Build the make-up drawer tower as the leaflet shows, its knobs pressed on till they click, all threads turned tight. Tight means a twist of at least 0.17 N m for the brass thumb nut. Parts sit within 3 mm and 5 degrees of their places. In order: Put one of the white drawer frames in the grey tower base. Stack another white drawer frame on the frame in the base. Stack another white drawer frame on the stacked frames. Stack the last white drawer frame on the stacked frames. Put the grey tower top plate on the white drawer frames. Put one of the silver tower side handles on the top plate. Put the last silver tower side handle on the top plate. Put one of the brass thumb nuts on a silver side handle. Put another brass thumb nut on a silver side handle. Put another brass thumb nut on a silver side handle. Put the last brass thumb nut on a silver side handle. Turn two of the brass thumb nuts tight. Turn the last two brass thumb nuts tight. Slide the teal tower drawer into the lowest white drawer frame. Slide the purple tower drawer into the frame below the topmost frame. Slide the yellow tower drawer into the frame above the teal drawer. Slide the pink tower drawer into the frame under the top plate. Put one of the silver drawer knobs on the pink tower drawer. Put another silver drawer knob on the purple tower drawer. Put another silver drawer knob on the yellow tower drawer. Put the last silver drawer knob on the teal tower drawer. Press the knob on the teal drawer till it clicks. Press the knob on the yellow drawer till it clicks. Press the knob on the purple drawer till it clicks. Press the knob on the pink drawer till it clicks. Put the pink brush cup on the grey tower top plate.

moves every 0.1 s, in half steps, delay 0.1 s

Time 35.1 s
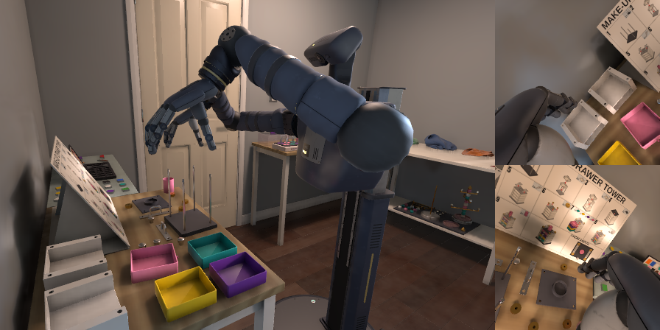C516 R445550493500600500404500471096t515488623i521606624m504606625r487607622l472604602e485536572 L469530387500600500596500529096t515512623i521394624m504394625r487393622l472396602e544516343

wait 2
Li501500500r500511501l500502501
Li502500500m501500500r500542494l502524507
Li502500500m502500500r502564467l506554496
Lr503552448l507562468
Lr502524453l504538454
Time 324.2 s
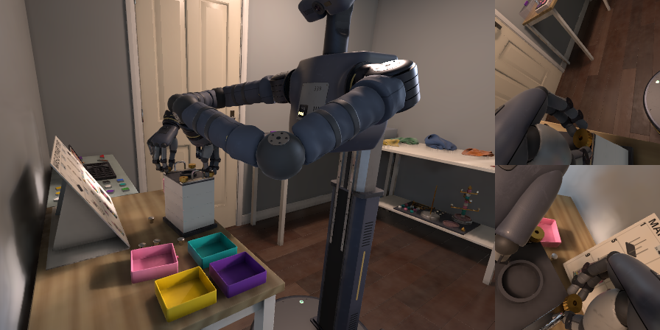C516 R438563462500600499468500405019t515529625i524564625m506564624r490543556l478542551e469510561 L473563454500600500468500405019t514471624i524436625m506437624r490458556l478459551e518531378

R500500500500438500500t500498500i500503500m500503500 L501500498500436500500t500502500i500497500
R500500497500418500500 L502500497500418500500i500499500m500499500
R500500497500408500500t500498500m500501500r500500501l500500501 L501500498500408500500
R500500500500400500500r500500503l501498502 L501502498500400500500t500501500i500499500m500499501r500501502l501501502
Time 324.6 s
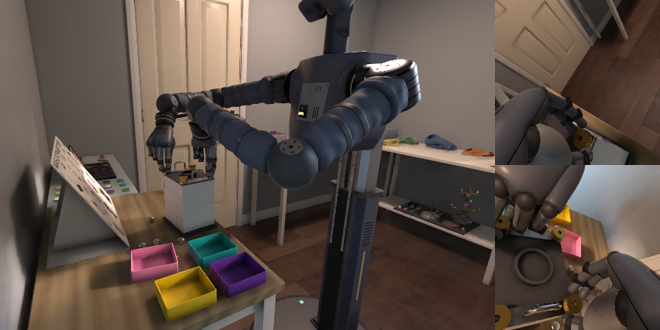C516 R438563462500600500513500401024t515527625i524567625m506567624r490542556l478542551e467511557 L473563453500600500513500401024t514473624i524433625m506434624r491459557l478459552e523534373

R500500500500394500500r500500504l501498503e465508418 L500500500500396500500i500499500l501502503e527526488
R501500498500392500500t500504500i500498501m500498501r500498509l501498508 L500498500500392500500t501497500i500503500m500502501r499500508l501502507
R501498498500390503500i500497501m500497501 L500498500500388500500t501495499i500501500m501500500
R500500500500394503500i500496501m500497501e473492402 L500500500502394501500t501491498i500503499m500502499r499499503l500500502
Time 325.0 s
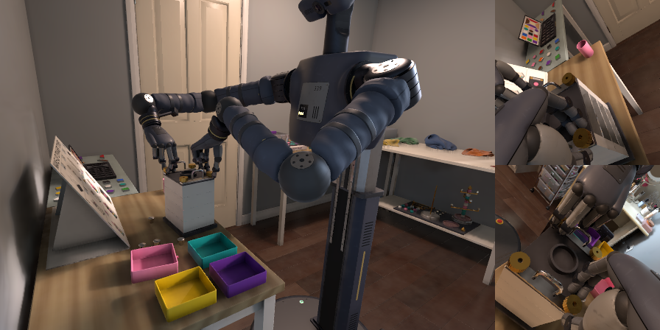C516 R438563462501600499578499438023t515528625i524566625m506566625r490541563l479539557e460514541 L473563453501600500578499438023t515472624i524434625m506435625r490460562l479461557e528539370

R500500500500432500500t500504499i500500499m500500499l500500501 L500500500500432503500t500499500i499500500m500501500r500500502l500500501
R501500498503482500500t500508498i499499499m500499499r500501498l500500498 L502498501499482502500t501495499i500502500m500502500r500500501
R502502501502542501500t499503499i500499499m500499500r500500501l500499500 L500500503498542499500t502491498i499503500m500504499r500499498l500499498
R500502503502586501500t499504499i500498500r500500501 L499502502497586498500r500500497l501499497
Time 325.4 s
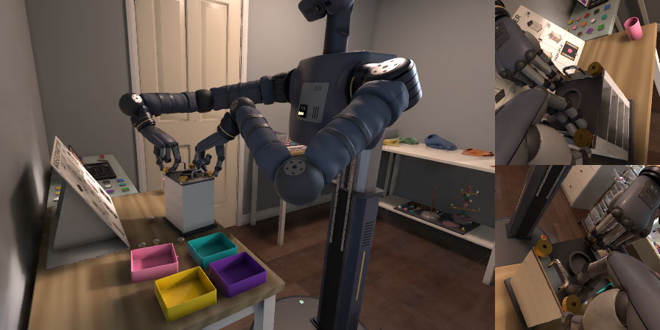C516 R438563461500600500595499469021t516529625i523564625m506564624r490540565l479539558e457513529 L474563453500600500595501468020t514470624i524435625m506436625r490460565l479461559e527543376

R500500503502608501500t500509498i500496500m500498500r500500499l500500499e527500598 L500500500498606499500t502493498m500502499r500500497
R500500503500612500500t503513497i499494499m500496498r500500497l501501497 L499500502500608500500t501491498i500504499r500500497l501499498
R502500501500610500500 L500500503503606500500t501491497m500503499l500500498e483472499
R502500501500606500500t504510498r500500497l501501497 L502498501503606500500t500491497r500500497l500500498
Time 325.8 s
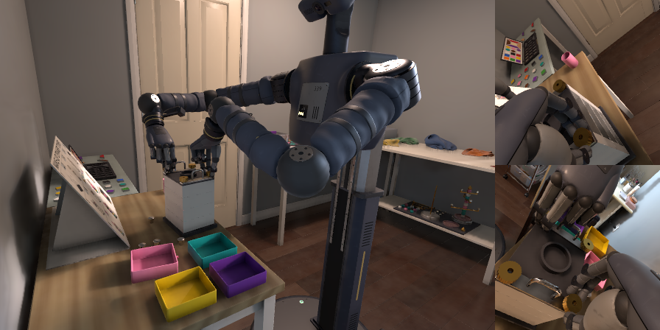C516 R437563462500600501548500412018t514530624i524563625m506563625r490540564l479539557e462513546 L473563453500600499548499412018t515469624i523435625m506437624r490459561l479460555e527536368

R502500501497598500500t504508498i499496499m500498499r500500497 L502498501501598498500t500490497i499505498r500499497l500500498
R502498501497590500500t504507499m500498500l500500498 L503500502500590500500i499505499l500499498
R503498500499576502500t502504499i499497499m500499500l500500499 L503498502500576500500t500494498i500503499r500500499l500500499
R503498500499548502500t500501500i500499500m500499500r500500501l500500501 L503498502500548500500t500498500i500501500m500501500r500501501l500500501
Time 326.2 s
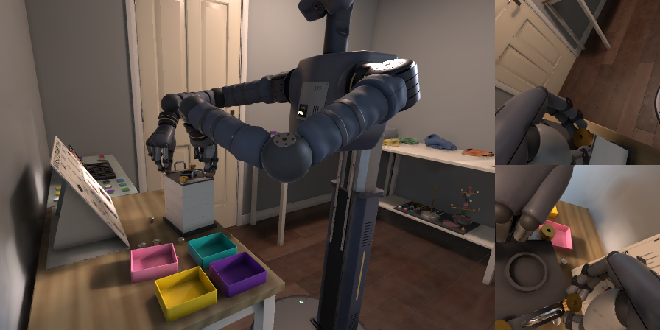C516 R437563462501600500481500402018t515530625i524564626m507563625r490540561l479540554e468510559 L473563453500600500481500402018t514469624i523435625m506437624r490459558l479460553e520531374

R503500500499512502500t499499500i500501500m500501500 L503500500500514500500t501501500i500498500m500499500
R503500500500468500500t500498500i500502500m500502500 L503500500500468500500t501501500i500497500m500497500
R501500498500436500500t500497500i500503500m500504500 L503500500500434500500i500497500m500497500
R500500497500418500500t500497500i500503500 L502500497500418500500i500499500
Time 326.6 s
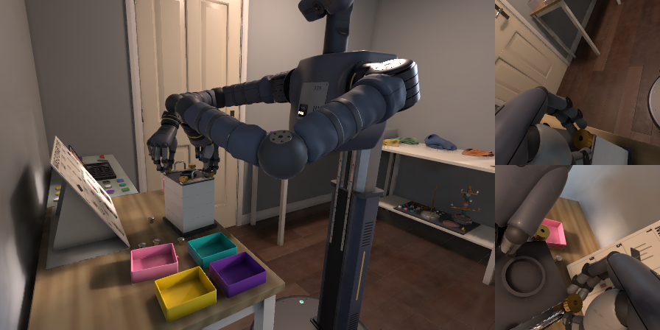C516 R438563462500600500484500401022t514528625i524565626m506565625r490540562l479540555e469510560 L473563454500600500484500401023t514472624i524433625m506435624r490460559l478460554e518531377

R501500498500408500500e473508450 L501500498500410500500
R500498500500402500500r500500502l500500502 L500500500499404502500e538540482
R498498499500398500500t501499500 L500500500502398501500e533550503
R501500498500394500500t501505500i500495500m500496500r500500504l500499504 L501500498502392501500t500498501i500503501m500502501r500500507l501501506
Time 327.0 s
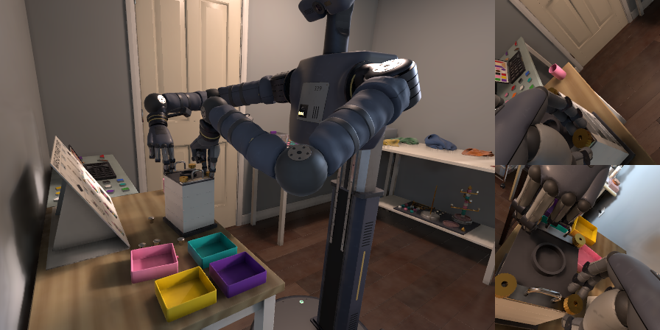C516 R438563462500600500549500413027t514526625i524568626m507567625r490540563l479540556e464512551 L473564453500600499548499412023t515472624i524433625m506434624r490460559l478460554e526536369

R501500498499390502500t501505499i500497499m500499500 L501500498500388500500t500501501m500503501
R501500498500394500500t501510498i499496499m500497499r500501500l501500500 L502498501500394500500t500501500i500501500m500500501
R500498500500432500500t500503499i500498500m500499500r499500500l500500501 L500498500499432502500t501495499i500502499m500501499r500500501l500500501
R501500498502480501500t500506499i500497500m500497500r500500499l500500499 L500500500497480500500t501490497i500504498m500503498r500500497l500500497
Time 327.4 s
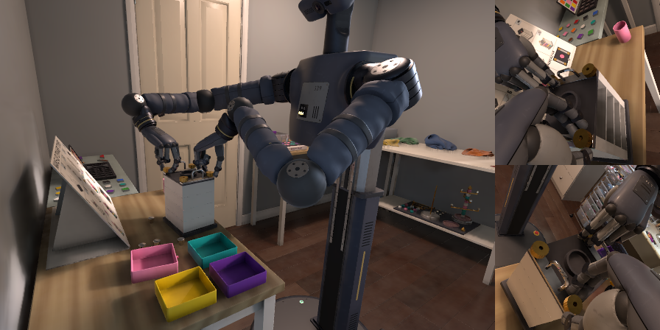C516 R438563462501600499595499469021t516529624i523564625m507565625r490541565l479539559e457513531 L473563454500600501595500469022t515472625i524435626m506435626r490460566l479461560e528544375

R501500498502542501500t499510497i500495499m500496499r500500497l500500498e507496539 L501502498498542499500t501486497i499505499m500506498
R500500500502588501500t500512497 L500500500498588499500i499505499r500500497
R499500502500608500500t500513497i499495499m500497499r500500497l501501497 L500500500500606500500r500500497l501499497
R500500500500608500500t502511497i499496499r500500497e532496597 L499500502500610500500i499506498e492466478
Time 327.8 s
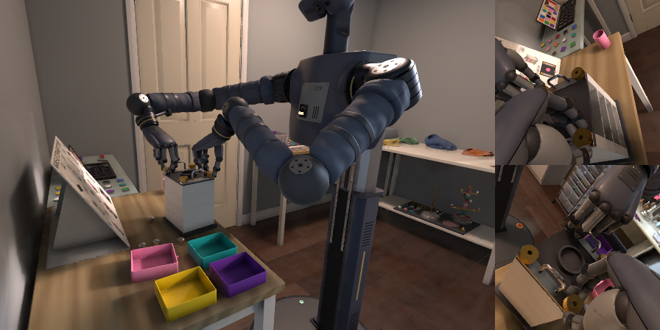C516 R438563462500600500577500437018t515530624i524562625m507563625r490540563l479539557e459513536 L473563453500600499578499437018t515469624i523435625m506437625r490460563l479461557e528542372

R500500500500606500500l501501498 L500500500501608498500t501490497r500500497
R500500500500604500500t502507498i499496499m499498499r500500497l500500498 L502500501501604498500t500492498i500505499m500503499r500500497l500500498
R502500501497596500500t501506499i499497499l500500498 L502500501503596500500i500504499l500500498
R502500501497586500500r500501498l500500498 L502500501502588501500r500499497l500500498
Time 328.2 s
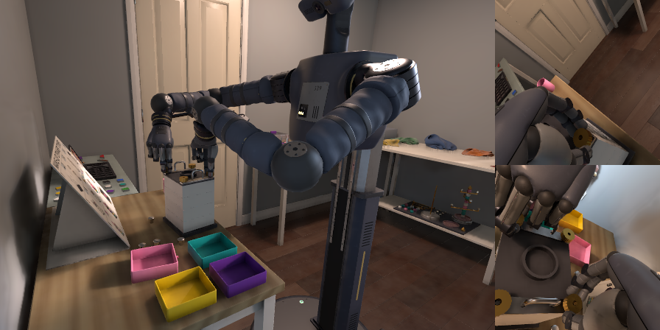C516 R438563462500600501512501401018t516530624i524563625m506563625r490540560l479540554e465511554 L473563453500600499512499401018t515470624i524436625m506437625r491460559l479460554e524535371

R500498500498576499500t501504499i499498499e513484526 L502500501500576500500t500494498i499503499m500502499r500499499
R500498500500550500500t500501500i500499500m500499500r500500501l500500501 L502500501500550500500t500498500i500501500m500501500r500500501l500500501
R500500500500516500500t500499500i500501500m500501500 L503500500500516500500t500501500i500499500m500499500
R501500498500472500500t500498500i500502500m500502500 L501500498500472500500t500502500i500497500m500497500
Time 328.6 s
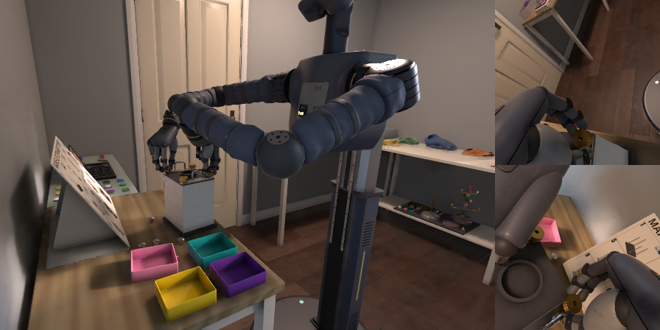C516 R438563462500600500468500405020t515529625i524564626m506564625r491541559l479540553e469508561 L473563454500600500468500405020t515471625i524436625m506437625r491460558l479460553e518531378

R501500498500438500500t500497500i500503500m500504500 L501500498500436500500t500502500i500496500m500496500
R498500499500420500500 L501500498500418500500i500497500
R498500499500410500500i500503500m500502500r500500501l500500501e478528451 L501500498500410500500t500502500i500499500r500500501l500500501
R501500498500402500500r500500502l500500502 L501500498500404500500m500499500r500500502l500501502
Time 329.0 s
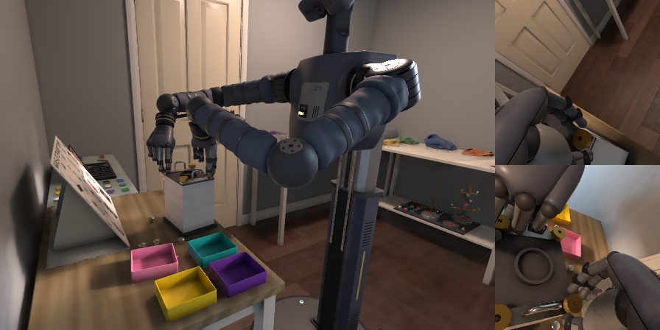C516 R438563462500600500513500401026t515526625i524567626m506567625r491541560l479540554e467510557 L473563453500600500513500401025t515473625i524432625m506433625r491460559l479460554e523534373

R501500498500398500500i500501500 L500500500500398500500l501502503
R500498497500394500500t500504500i500496500m501497500r499500506l501499505 L500498500500394500500t500495500i500502500m500503500r499500506l500501505e517532508
R501500498500390500500i500495500m501496500 L500500500500390500500i500504500m500504500l500500504
R500500500502392501500t500501500i500498500m500499501 L500498500500392503500i500504500
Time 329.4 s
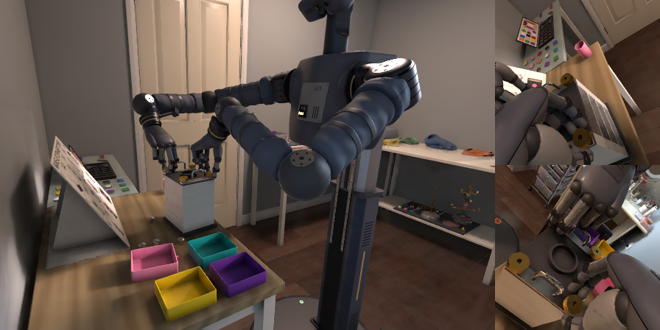C516 R438563462501600499577499436024t515527625i524566626m506566625r490540564l479539558e460514542 L474563453501600500577499436024t515472625i524433625m506434625r490460564l479461558e528538369

R500500500502428501500t500505499i499499500m499500500r501500500l500499500 L500498500500426503500t500497499i500501500m500501500
R501498498502470501500t500509497i499498499m500499499r500500497l500500497 Lt501493498i499501499m500501499r500500499l500500499
R500500500t500512497i499496499m500497498 L500500500498494499500t502488497i499503499m500503499r500500497l501500497
Rt500511497r500500497l501500497 Lt502489497i499504499m500503499
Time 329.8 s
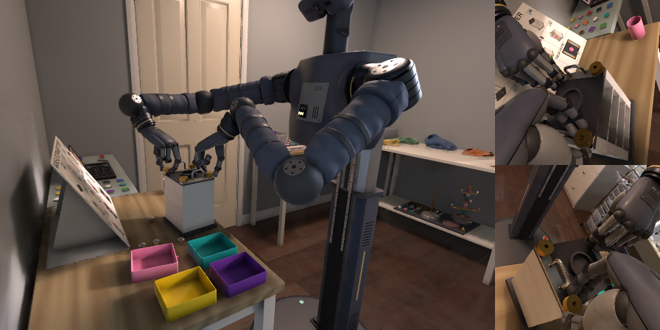C516 R438563462501600500597499474020t516529624i523564625m506564625r490540564l479539558e457514528 L474563453500600501597501474019t514470624i523435625m506436625r490460565l478461559e527544376

Rt500512497i500496499m500497499r500500497l501501497 Lm500503499r500500497l501499497
Lr500500497l501499497
R503500500499506502500r500500497l500500498 L499500502500506500500
R503500500499542502500r500500497l500500498e506498541 L499500502500542500500r500500497l500500498
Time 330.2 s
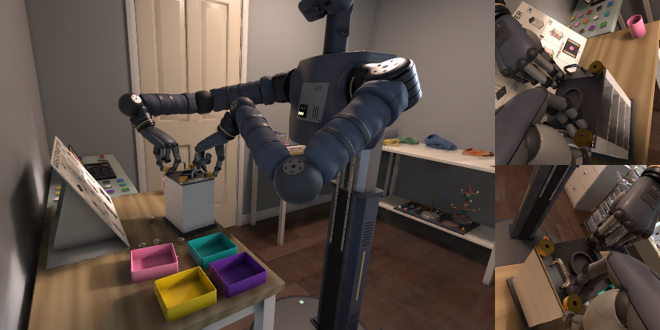C516 R438563462501600500597499474018t516530624i524563625m506563624r490540561l479540555e457514528 L474563453500600500597500474018t514469624i523435625m506437624r490460561l479460555e527543377

R500500500502584501500l500500498 L499500502498586499500r500499497l500500498
R500500500500608500500t501512497r500501497l500501498 L502500501500608500500l500500498
R500500500500610500500l500501498e534496602 L502500501501610498500t501490497r500499498l500499498
R502498501500608500500t502511497 L500500503501606498500
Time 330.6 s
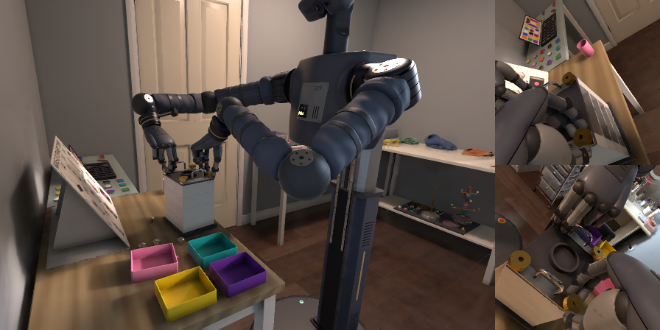C516 R438564462500600500565500424018t515530624i524563625m506563624r490541558l479540552e460514541 L473563453500600499565499424018t514469624i523435625m506437624r490459558l479460553e528538369

R502498501500604500500i499496499r499501499l500501499 L500500503503604500500
R500500500497598500500 L502500501503598500500r500499499l500499499
R500500500497590500500 L502498501500590500500
R501498498497578500500t501507498i499497499r500501500 L503498502500578500500t501493498i500503499m500502499
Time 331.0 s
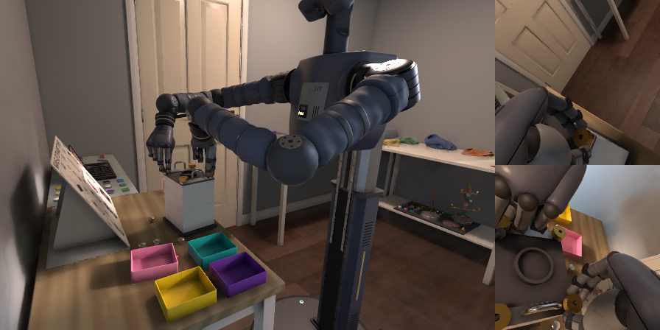C516 R438564462500600500497500400018t515531624i524564625m506564624r490542556l478541551e467512557 L473563453500600500498500400018t514469624i523435625m506437624r490458557l478459551e522532371

R501498498498550499500t500502500i500499500m500499500r501500500 L504500501500552500500t500498500i500501500m500501500
R501498498500518500500t500499500i500501500m500501500 L504500501500518500500t500501500i500499500m500499500r500501501l500501501
R500500500502474501500t500498500i500503500m500503500r500499500 L503500500500472500500t500502500i500497500m500497500
R501500498500438500500t500498500i500503500m500503500 L501500498500438500500i500497500m500497500
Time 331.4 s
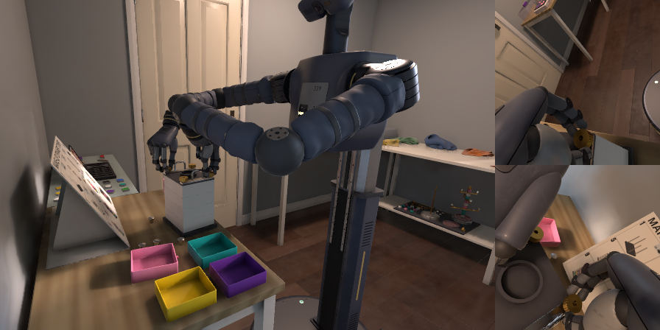C516 R438564462500600500470500404021t515529624i524564625m506564624r491542556l478541551e469511561 L473563454500600500471500404021t514472624i523435625m506437624r490459557l478459552e517529378

R500500497500418500500 L502500497500418500500i500499500
R500500497500406500500t500498500r500500502l500499501e473508450 L501500498500408500500
R500500500500398500500 L501500498500400500500t501501500m500499500r500500502l501500501e541542481
R500498500500394500500r500500502l500499502 L500500500500394500500t501502500r500502503l501502503e533552503
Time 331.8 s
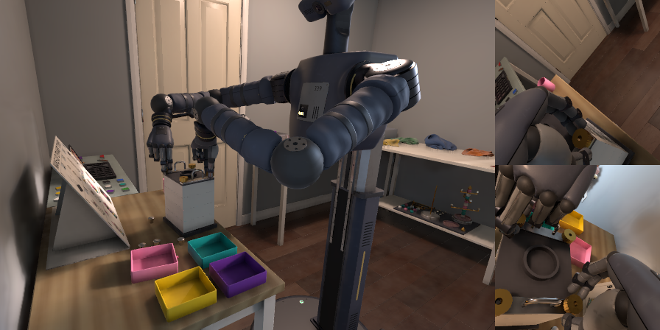C516 R438564462500600500531500405025t515527624i524567625m506567624r490541557l478541552e466512554 L473564453500600499531499405023t514472624i523433625m506434624r490459558l478459552e524532369

R501498498500392500500t500504500i500496500m500498501r500499508l501498508 L500500500500392500500t501497500i500503500m500502501r500501508l501502507
R501500498500390500500m500497501 L500498500499390502500m500503501
R500500500500396500500m500496501 L502498501499394502500i500503500
R500500500502432501500t500504499i500500499m500500499l500501501 L500498500500430503500t501497500i500501500m500500499
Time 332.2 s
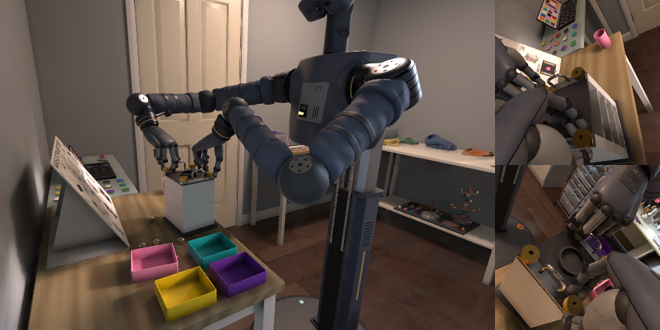C516 R438563462501600499589499455022t516528625i524564625m506565625r490540565l479539559e459514536 L474563453500600500589500455020t515471624i523435625m506436625r490460565l479461559e528542372

Rt500508498i499499499m500499499r500501498l500501498 Lt501493498i500502499m500501498r500499498l500499498
R500500500502496501500t500511497i499497499m500499498r500500497l501500497 Lt502490497i500502499m500502498r500500497l501500497
Rl501500497 L502500501498500499500t501493498m500501500l501499497
Rt500511497i500495499m500497499r500500497 Lt501495499r500500497l501499497
